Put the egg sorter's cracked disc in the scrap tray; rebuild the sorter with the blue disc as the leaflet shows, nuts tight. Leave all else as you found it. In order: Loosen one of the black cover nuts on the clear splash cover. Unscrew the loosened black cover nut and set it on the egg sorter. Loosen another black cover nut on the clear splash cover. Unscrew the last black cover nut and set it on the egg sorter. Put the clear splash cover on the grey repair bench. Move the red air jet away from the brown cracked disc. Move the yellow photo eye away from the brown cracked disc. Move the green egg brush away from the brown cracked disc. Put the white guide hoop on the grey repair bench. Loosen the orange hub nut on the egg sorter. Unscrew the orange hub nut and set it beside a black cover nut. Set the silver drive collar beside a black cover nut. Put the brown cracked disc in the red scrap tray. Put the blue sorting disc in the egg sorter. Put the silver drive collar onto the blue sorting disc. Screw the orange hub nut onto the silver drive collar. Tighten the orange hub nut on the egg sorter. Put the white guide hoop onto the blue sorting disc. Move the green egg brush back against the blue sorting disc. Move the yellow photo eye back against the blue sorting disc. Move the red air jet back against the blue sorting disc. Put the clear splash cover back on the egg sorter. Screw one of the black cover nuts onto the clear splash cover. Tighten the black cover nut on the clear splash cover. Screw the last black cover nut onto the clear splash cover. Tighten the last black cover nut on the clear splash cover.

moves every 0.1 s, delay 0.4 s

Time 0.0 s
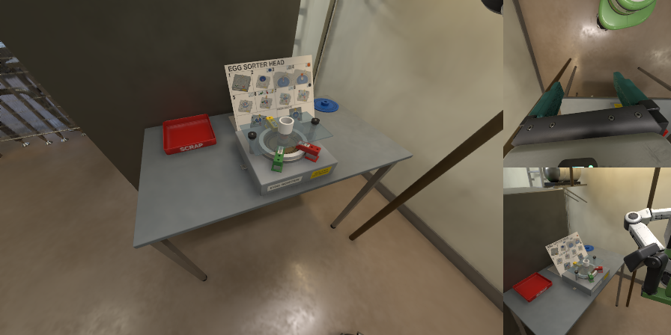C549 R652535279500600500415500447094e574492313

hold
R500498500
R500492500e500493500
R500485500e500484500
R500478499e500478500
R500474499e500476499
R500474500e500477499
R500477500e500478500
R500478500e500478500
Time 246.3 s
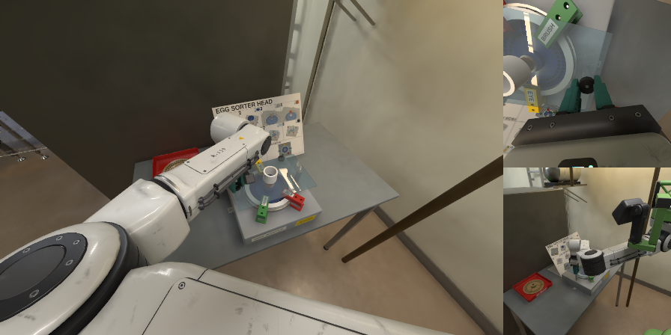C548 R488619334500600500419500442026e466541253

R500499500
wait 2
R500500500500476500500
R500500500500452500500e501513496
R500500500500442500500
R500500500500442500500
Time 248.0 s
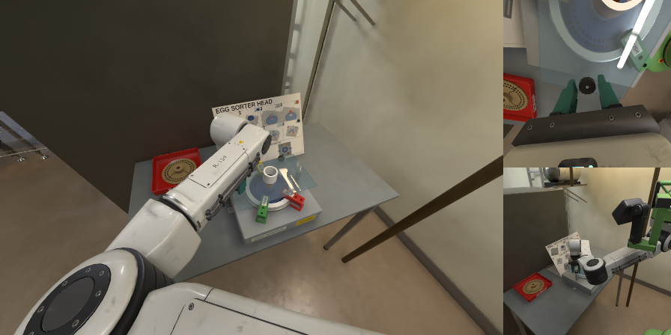C548 R488619334500600500576500436039e468552251

R500500500500441500500
R500500500500442500500
R500500500500442500500e509521500
R500499500499441500500
R500500499499441500500
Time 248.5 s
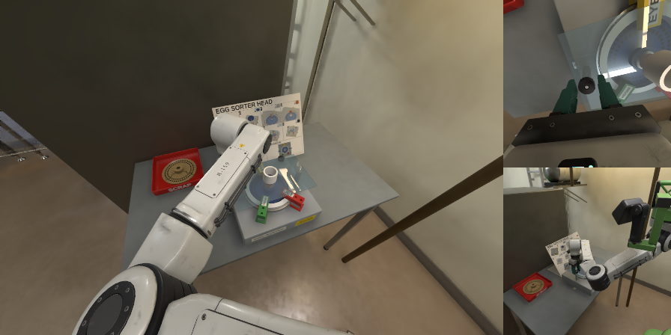C548 R488619334500600500593500536039e471562249

R500500500500441500500
R501500500500441500500
R501500500500446500460e514521504
R501500500499466500500
R500500500499487500500
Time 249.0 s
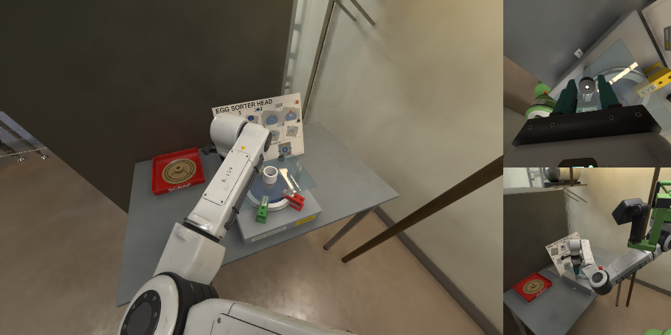C548 R488619334500600500513500599039e475572249

hold
hold
hold
hold
hold
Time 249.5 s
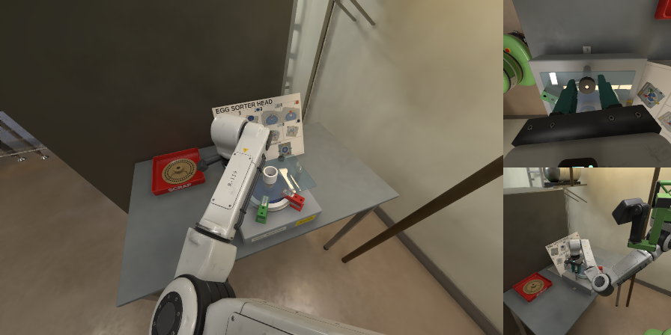C548 R488619334500600500452500588037e480580251

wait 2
R500500500501525500500
R500500500501550500500
R500500500501560500500
R501500500501561500500
R501500500501561500500
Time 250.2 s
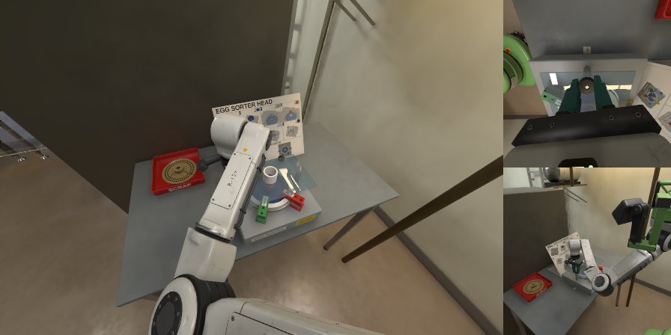C548 R488619334500600500455501589027e480580251

R501500500501562500500
R500500500501562499500e492482498
R500500500501562499500
R500500500501561499500
R501500500500561499500
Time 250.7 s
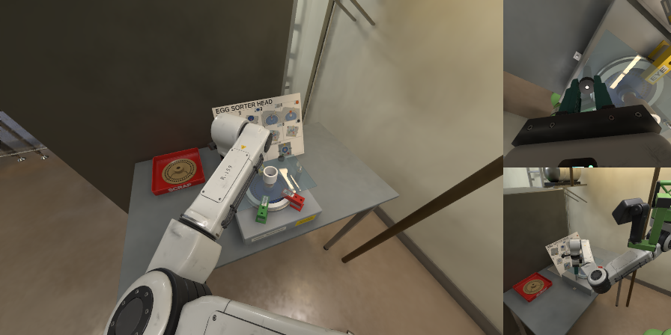C548 R488619334499600499559501581027e474569250

R501500500500561499500e495485501
R501500500500562499500
R500500500500562500500
R500500500500562500500
R500500500500561500500e497486503
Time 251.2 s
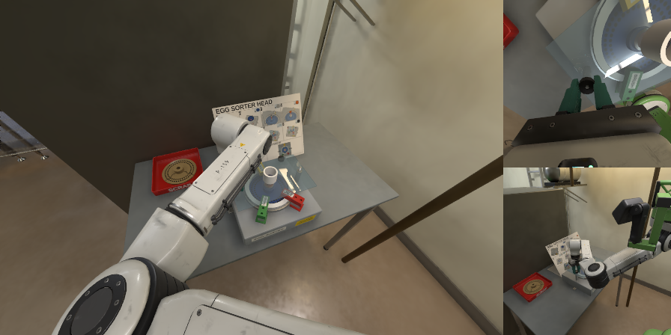C548 R488619334499600500598501482027e469558250

R500500500500561500500
R500500500500562500500
R500500500500562500500
R500500500500562500500e499489504
R500500500500561500500
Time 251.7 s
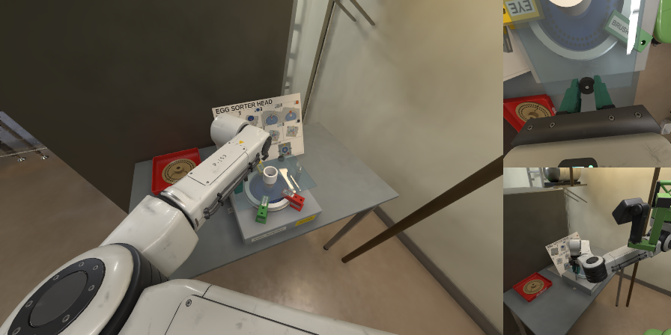C548 R488619334500600500527500404027e467550251

R500500500500561500500
R500500500500562500500e499491501
R500500500500561500500e500499501
R500500500500557500513
R501500500500537500500
